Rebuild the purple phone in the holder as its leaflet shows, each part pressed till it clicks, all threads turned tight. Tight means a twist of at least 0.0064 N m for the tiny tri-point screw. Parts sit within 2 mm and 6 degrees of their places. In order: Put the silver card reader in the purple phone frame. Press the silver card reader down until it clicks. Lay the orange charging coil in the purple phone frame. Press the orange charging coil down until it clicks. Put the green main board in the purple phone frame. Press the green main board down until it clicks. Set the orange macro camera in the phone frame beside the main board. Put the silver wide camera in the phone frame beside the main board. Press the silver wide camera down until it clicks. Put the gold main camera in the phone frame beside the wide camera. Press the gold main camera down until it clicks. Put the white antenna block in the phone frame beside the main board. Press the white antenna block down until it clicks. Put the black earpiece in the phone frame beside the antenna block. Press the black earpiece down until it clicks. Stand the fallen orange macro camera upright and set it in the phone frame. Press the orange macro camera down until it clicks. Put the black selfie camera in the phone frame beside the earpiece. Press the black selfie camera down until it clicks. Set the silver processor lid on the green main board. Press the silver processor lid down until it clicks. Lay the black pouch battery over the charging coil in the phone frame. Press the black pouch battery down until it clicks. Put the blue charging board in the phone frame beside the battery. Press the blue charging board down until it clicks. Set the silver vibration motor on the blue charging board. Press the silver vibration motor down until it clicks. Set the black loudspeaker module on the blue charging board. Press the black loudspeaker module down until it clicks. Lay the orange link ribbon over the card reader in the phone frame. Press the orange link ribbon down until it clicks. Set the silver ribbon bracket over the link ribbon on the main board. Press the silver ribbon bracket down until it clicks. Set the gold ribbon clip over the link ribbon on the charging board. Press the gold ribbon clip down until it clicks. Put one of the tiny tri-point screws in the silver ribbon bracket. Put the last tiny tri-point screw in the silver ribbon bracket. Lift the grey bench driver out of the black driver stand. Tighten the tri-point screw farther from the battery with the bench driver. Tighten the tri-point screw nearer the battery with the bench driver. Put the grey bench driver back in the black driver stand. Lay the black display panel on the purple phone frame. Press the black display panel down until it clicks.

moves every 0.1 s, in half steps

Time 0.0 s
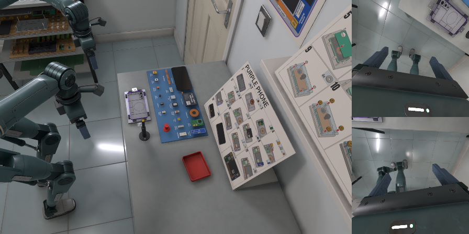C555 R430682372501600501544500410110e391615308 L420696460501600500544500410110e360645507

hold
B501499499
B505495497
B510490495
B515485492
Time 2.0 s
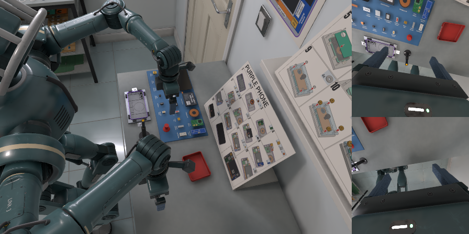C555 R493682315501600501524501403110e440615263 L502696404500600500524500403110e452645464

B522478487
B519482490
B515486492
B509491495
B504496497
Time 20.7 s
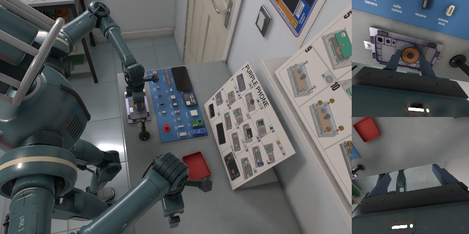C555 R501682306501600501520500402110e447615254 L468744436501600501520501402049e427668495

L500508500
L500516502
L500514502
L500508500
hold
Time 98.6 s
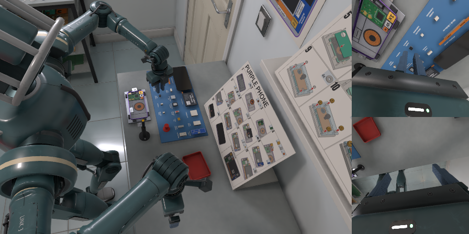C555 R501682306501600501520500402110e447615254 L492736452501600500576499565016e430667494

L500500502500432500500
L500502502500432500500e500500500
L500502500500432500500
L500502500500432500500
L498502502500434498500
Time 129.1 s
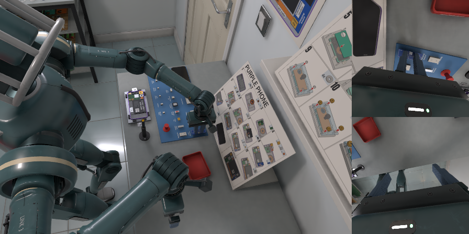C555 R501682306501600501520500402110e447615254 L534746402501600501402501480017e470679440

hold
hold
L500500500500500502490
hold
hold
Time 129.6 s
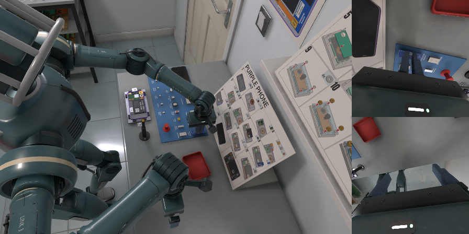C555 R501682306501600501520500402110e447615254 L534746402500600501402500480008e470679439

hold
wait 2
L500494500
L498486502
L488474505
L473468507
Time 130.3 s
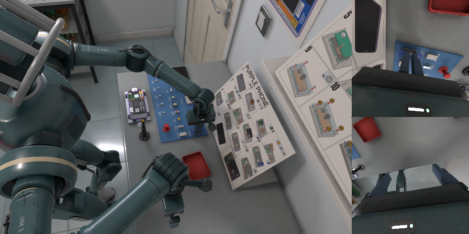C555 R501682306501600501520500402110e447615254 L532742403500600501402501480008e470677442

L447470516
L426476522
L410484528
L402494528498500500500
L398500529
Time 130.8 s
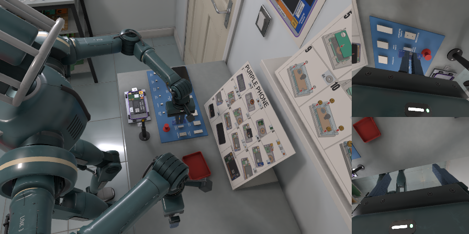C555 R501682306501600501520501402110e447615254 L510737410502600500402502480008e461676464

L399500531e449496572
L399500531
L400502529
L400506529
L402508528
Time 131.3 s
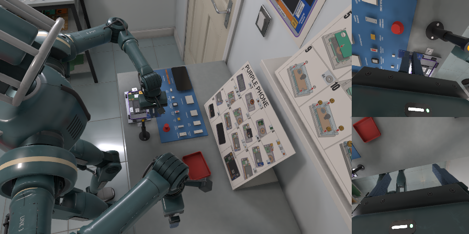C555 R501682306501600501520501402110e447615254 L483737418502600500402502480008e446676481

L412514525
L426522522
L451524515
L475520507
L490514503
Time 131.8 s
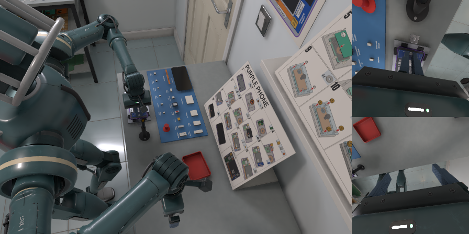C555 R501682306501600501520500402110e447615254 L469742422501600500402501480008e435678489

L498510500
hold
L500502500
L500500500
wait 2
L500506500
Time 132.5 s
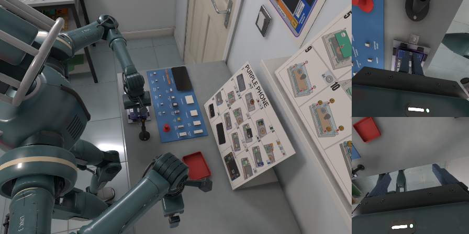C555 R501682306501600501520500402110e447615254 L469743422501600500402501480008e435679489

L498512500502500502500
L498512500
L500506500
hold
L500502500500500500505
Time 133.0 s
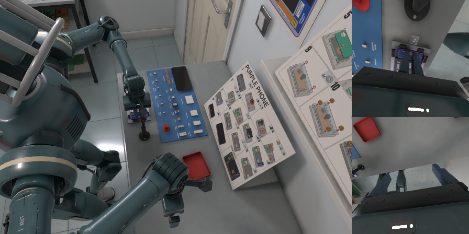C555 R501682306501600501520500402110e447615254 L468746422500600501402500480008e435680488

hold
hold
hold
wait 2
L500494500
L500490502e502488502
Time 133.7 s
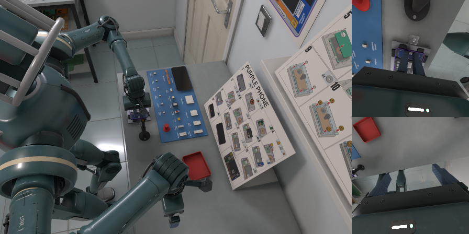C555 R501682306501600501520500402110e447615254 L468745422500600501402500480013e435680488

hold
L500500504
L498506502
L498510502
L500514500
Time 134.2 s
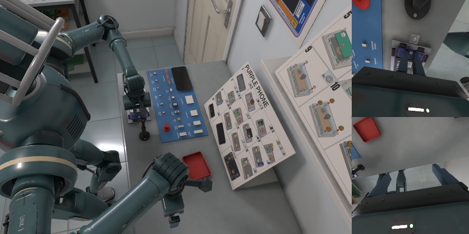C555 R501682306501600501520500402110e447615254 L468746423500600501402500480013e435679489

L500516500
L500522500
L500530500
L500532500
hold
hold
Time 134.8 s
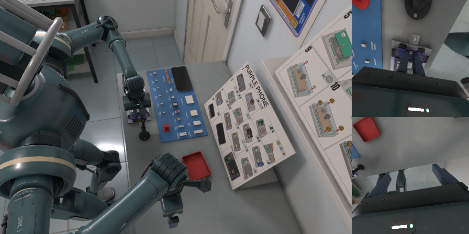C555 R500682306501600501520500402110e447615254 L468746423501600501402501480013e435679489

hold
L500522500
L500510502
L506488501
L516464502500500500503
L539452504
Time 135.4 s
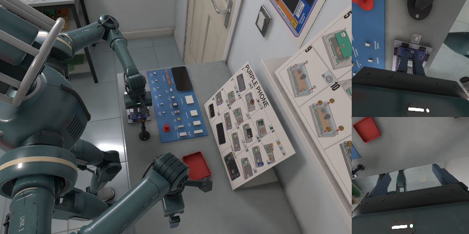C555 R501682306501600501520500402110e447615254 L470743423500600501402500480016e436678489

L561458508500500500505
L583474509e535478484
L598490512500500498504
L604498513
L602500511
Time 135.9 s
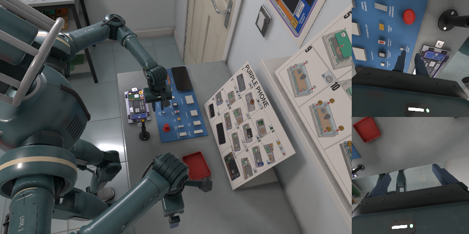C555 R501682306501600501520500402110e447615254 L493737426500600501402500480025e445674483

L594502510
L581506510
L553510506
L529514505500500498503
L510512503
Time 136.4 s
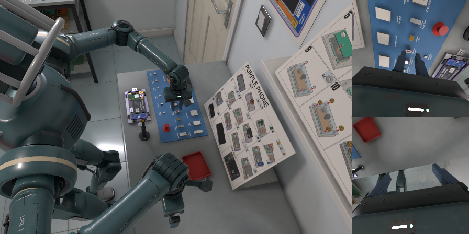C555 R501682306501600501520500402110e447615254 L510738428500600501402500480025e453675475

L502510500
hold
L500502500
hold
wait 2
L502508502
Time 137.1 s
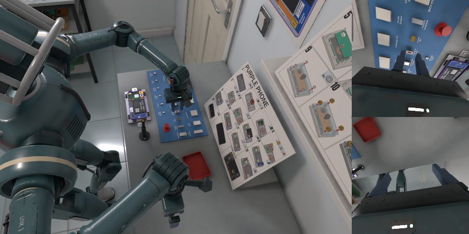C555 R501682306501600501520500402110e447615254 L511739428501600501402501480028e453676475

L502518502
L500524502498502500500
L500524502
L500520502
L500516500
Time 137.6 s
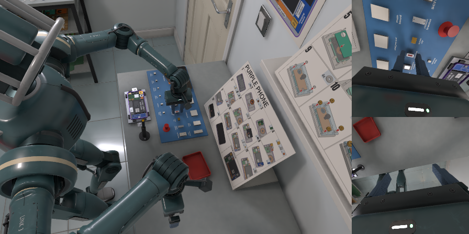C555 R501682306501600501520500402110e447615254 L512745428501600500402501481028e453678474

hold
hold
L500500500500500500489
hold
hold
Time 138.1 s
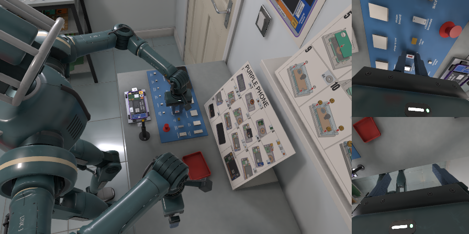C555 R501682306501600501520500402110e447615254 L511746428501600500402501481020e453679474

hold
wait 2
L500494500
L498486498
L488472497
L474466497
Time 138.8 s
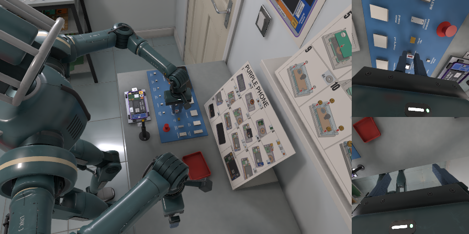C555 R501682306501600501520500402110e447615254 L510743428501600500402501481019e452677475

L449468495
L425474492
L408486490e462486538
L398496489500498502500e459494534
L396502487e459500530
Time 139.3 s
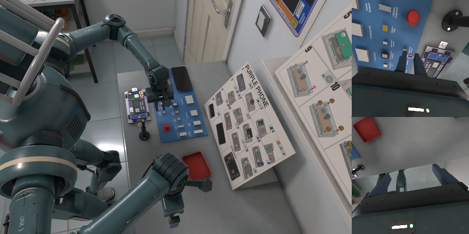C555 R501682306501600501520500402110e447615254 L489737426501600500402501481019e443674485

L398506489500500502500e461502526
L410514489502500502500e466512520
L427520492e473514513
L451524495500500502500
L474522497
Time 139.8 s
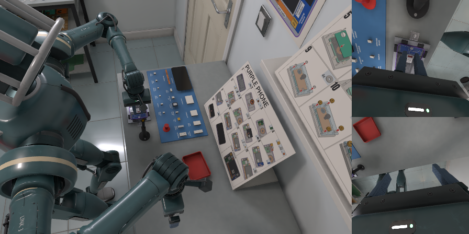C555 R500682306501600501520500402110e447615254 L468741424501600501402501480019e434677490

L490516499
L498510500
hold
hold
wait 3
L502504500
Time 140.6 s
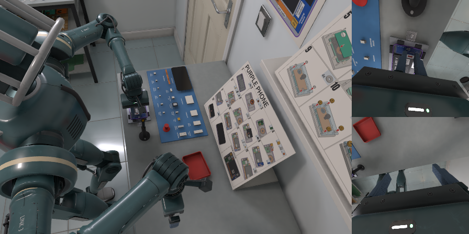C555 R501682306501600501520500402110e447615254 L466744423500600501402500480019e434678490

L502508500
L500508500
L500506500
hold
L500500500500500500505
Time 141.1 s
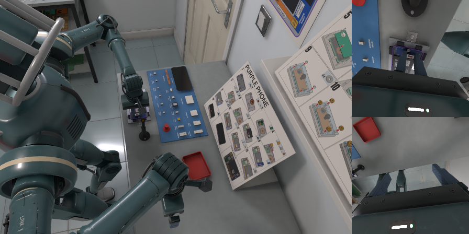C555 R501682306501600501520500402110e447615254 L466745423500600501402500480019e434679490

hold
hold
hold
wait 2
L500496500
L500492500
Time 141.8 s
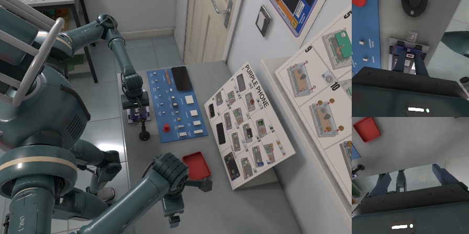C555 R501682306501600501520500402110e447615254 L466745423500600501402500480024e434678490

hold
L500498500
L500500500500500500476
hold
hold
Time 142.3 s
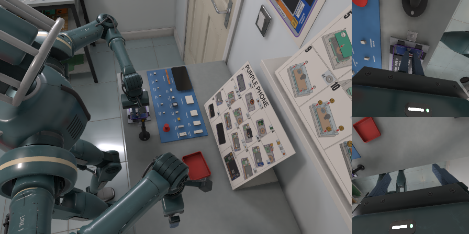C555 R501682306501600501520500402110e447615254 L467744423500600501402500480005e434678490

hold
hold
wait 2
L500502500
L500506500
L500510500
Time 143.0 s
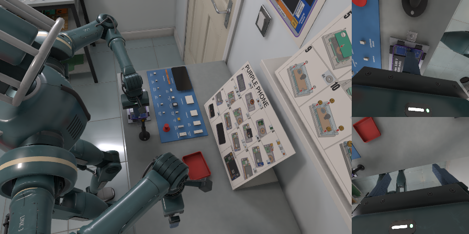C555 R501682306501600501520500402110e447615254 L467745423500600501402500480000e434678490

L500516500
L500522500
L500528500
L500530500
hold
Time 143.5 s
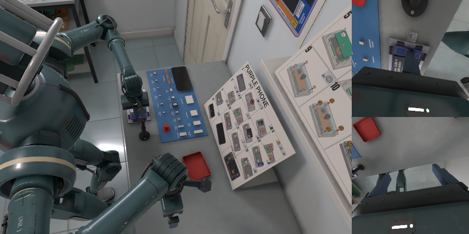C555 R500682306501600501520500402110e447615254 L467745423501600502402501480000e434679489

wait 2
L500520500
L502508500498502500500
L506488501498508500500
L517468506498516500510
L532458513498532500508
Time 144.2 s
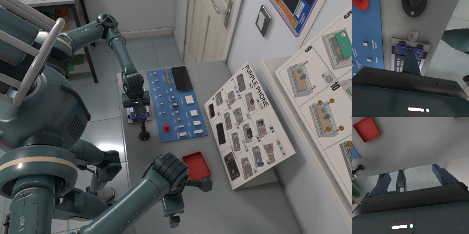C555 R501682306501600501520500402110e447615254 L468742424500600501401500487002e434677490

L548462517500548500509
L557478522500560500500e518470496
L563490524500568500508
L565496525500568500500
L565500523498568500505
